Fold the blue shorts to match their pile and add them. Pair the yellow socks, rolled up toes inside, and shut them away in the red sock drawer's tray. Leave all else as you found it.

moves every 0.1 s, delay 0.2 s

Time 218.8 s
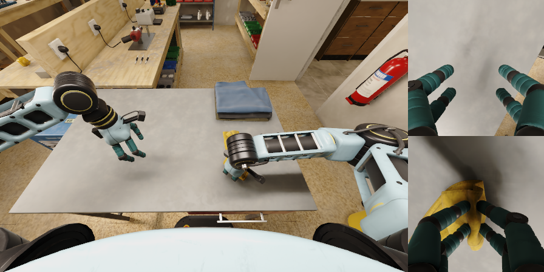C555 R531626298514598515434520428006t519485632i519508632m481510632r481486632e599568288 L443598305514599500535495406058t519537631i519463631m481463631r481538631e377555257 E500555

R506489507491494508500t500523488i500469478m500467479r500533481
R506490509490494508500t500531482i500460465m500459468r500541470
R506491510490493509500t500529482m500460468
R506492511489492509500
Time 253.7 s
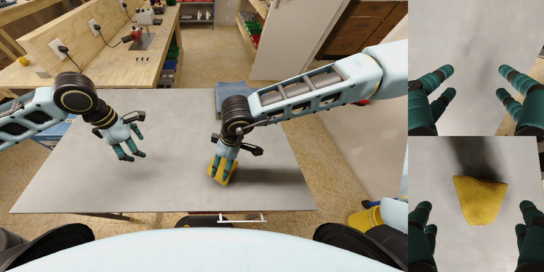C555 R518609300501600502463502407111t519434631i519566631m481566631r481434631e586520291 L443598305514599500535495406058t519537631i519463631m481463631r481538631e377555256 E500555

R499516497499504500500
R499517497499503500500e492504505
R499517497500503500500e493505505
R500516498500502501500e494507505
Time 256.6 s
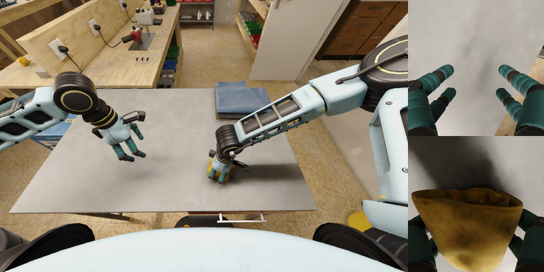C555 R517631298500600500456500410058t519464631i519539631m481538631r481460631e578530298 L443598305514599500535495406058t519537631i519463631m481463631r481538631e377555257 E500555

Rt500505500i500495500m500495500r500511500
Rt500504500i500494500m500494500r500506500
Rr500506500
Rt500504499i500492498m500492498r500507498
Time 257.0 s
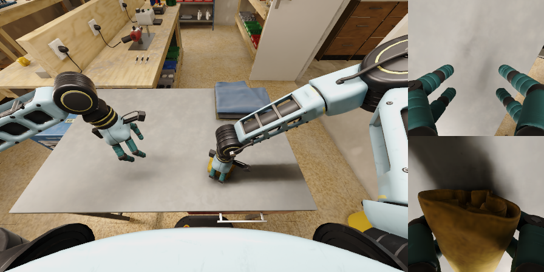C555 R517631299500600500456500410038t519473631i519528631m481527631r481471632e578530299 L443598305514599500535495406058t519537631i519463631m481463631r481538631e377555257 E500555

Rt500508497i500486496m500486496r500515496
Rt500511496i500482494m500482494r500519494
Rt500508498i500488497m500488497r500513497
Rt500504500i500495499m500495499r500505499
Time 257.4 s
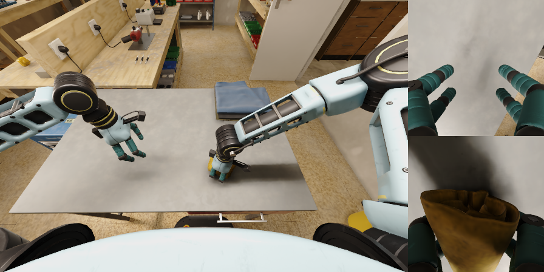C555 R517631298500600500456500410026t519479630i519521630m481521630r481477630e578530298 L443598305514599500535495406058t519537631i519463631m481463631r481538631e377555257 E500555

Rt500501501i500500501m500499501r500500501
Ri500501501m500500501r500499501
Rt500500501i500501501m500501501r500499501
Ri500501501
Ri500501501m500501501r500499501
hold
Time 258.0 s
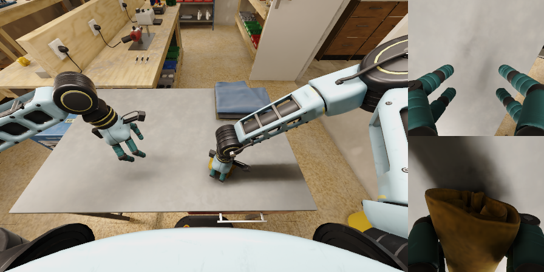C555 R517631298500600500456500410017t519483631i519517630m481516631r481483631e578530299 L443598305514599500535495406058t519537631i519463631m481463631r481538631e377555257 E500555

hold
hold
hold
hold
hold
Rr500499500
hold
hold
Rm500501500
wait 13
R501497499
R501493499
R501488499
R501485499
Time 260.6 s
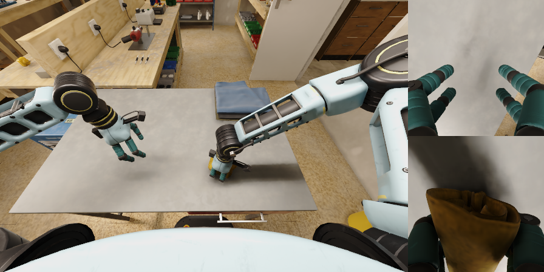C555 R517631298500600500456500410018t519483631i519517631m481517631r481481631e578530298 L443598305514599500535495406058t519537631i519463631m481463631r481538631e377555256 E500555

R501483500
R502480501
R503478501
R504476502500499500500
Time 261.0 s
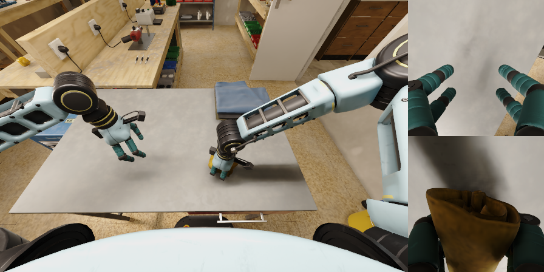C555 R517626299500600500456500410018t519483631i519517631m481517631r481481631e580527297 L443598305514599500535495406058t519537631i519463631m481463631r481538631e377555256 E500555

R507473504500497500500
R511471507500494500500
R518470511500493500500
R523471514500492499500
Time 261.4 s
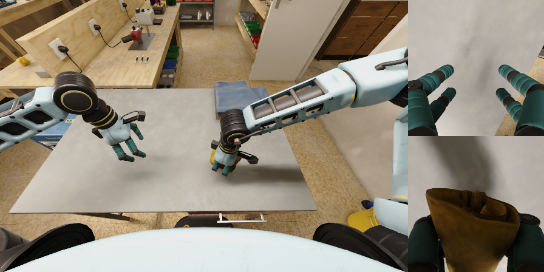C555 R519617300500600500458500409018t519483631i519517631m481517631r481481631e584524294 L443598305514599500535495406058t519537631i519463631m481463631r481538631e377555256 E500555

R527474516500492499500e526494481
R528478517500491500500e525496481
R528483517500491500500
R527487516500491499500
